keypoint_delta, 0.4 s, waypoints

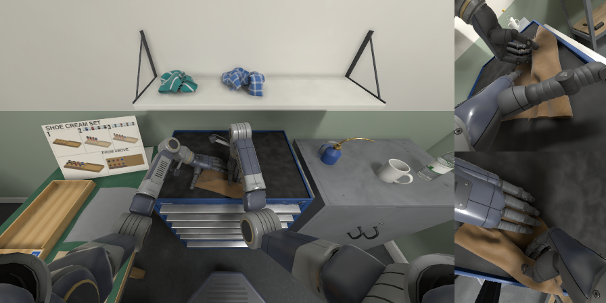R 16 563 366, -18 74 -65, 20 67 72, 17, tips 15 29 124, 21 61 126, 4 61 125, -13 56 122, -27 57 109. L -93 612 427, 11 99 1, -99 11 -8, 96, tips 122 -2 33, 27 -142 99, 5 -155 100, -18 -143 99, -40 -123 85. Base. Head 0 46. Camera 1549, 0 72 70, 100 0 0

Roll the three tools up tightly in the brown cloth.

R501503503500502503498496497t500502500i500498500m500500500r500500499 L501501500497499500497501501t500499500i500501501m500501502r500501501l500500500 B500500500
